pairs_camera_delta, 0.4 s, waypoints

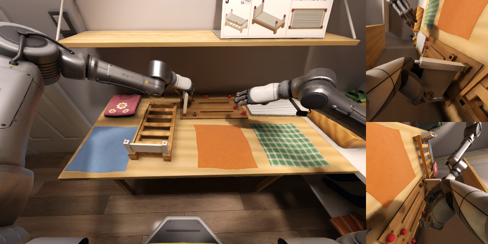R 294 -87 572, -1 5 100, -100 1 -1, 49, tips 13 18 134, 25 84 135, 7 84 135, -11 84 131. L 9 -166 704, 2 11 99, -100 -3 2, 24, tips 15 -29 134, 25 -72 135, 7 -67 135, -11 -66 131. Base. Head 0 45. Camera 1276, 0 -70 -71

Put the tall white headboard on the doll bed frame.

R: position x=+0 y=+0 z=+0 grip=-1 thumb thumb_x=+0 thumb_y=+0 thumb_z=+0 index index_x=+0 index_y=+0 index_z=+0 middle middle_x=+0 middle_y=-1 middle_z=+0 ring ring_x=+0 ring_y=+0 ring_z=+0 | L: position x=+0 y=+0 z=+0 grip=-2 thumb thumb_x=+0 thumb_y=+0 thumb_z=+0 index index_x=+0 index_y=-1 index_z=+0 middle middle_x=+0 middle_y=+7 middle_z=+0 ring ring_x=-1 ring_y=+8 ring_z=+0 | base forward=+0 left=+0 turn_left=+0.0
